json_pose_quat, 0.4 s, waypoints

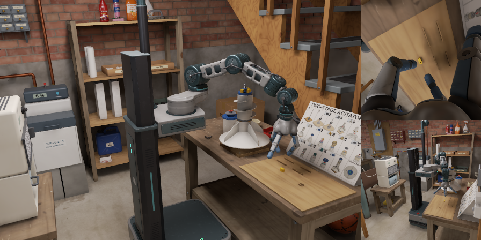R 408 -382 103, -1 1 -100, 36 -93 -1, 33, tips 0 -26 158, 124 0 138, 0 26 157, -124 0 138. Base. Camera -532 -1426 712, 36 88 -31, 92 -39 -5
{"arm": {"position": [0.408, -0.382, 0.103], "rotation": [0.004, -0.983, -0.182, 0.002], "gripper": 0.033, "thumb": [0.000, -0.026, 0.158], "index": [0.124, 0.000, 0.138], "middle": [0.000, 0.026, 0.157], "ring": [-0.124, 0.000, 0.138]}, "base": [0.000, 0.000, 0.000]}

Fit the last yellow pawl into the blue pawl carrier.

{"arm": {"position": [0.402, -0.391, 0.035], "rotation": [0.002, -0.993, -0.120, 0.000]}}
